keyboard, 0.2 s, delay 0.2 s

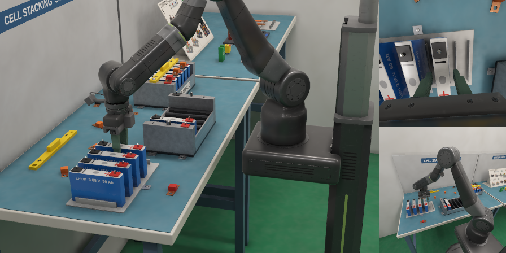R -223 759 1576, 0 100 0, 29 0 96, 43. Base. Camera 845, -1 40 92, 100 3 0

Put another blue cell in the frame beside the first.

> d1 x40
